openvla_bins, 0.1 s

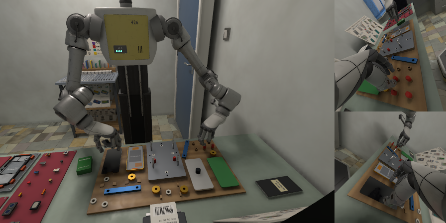R -248 160 713, 1 89 45, 100 -5 8, 33, tips 13 16 134, 16 85 136, 6 47 80, -11 43 71. L 186 143 796, -6 91 41, 78 -22 58, 22, tips 15 -31 134, 26 -70 136, 7 -70 135, -11 -43 71. Base. Camera 544, 1 -89 -45

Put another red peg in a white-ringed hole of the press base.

128 128 128 128 128 128 81 128 128 128 128 128 128 128 128 128 128 128 128 128 132 130 128 128 128 56 128 128 128 128 128 128 128 128 128 128 128 128 128 128 128
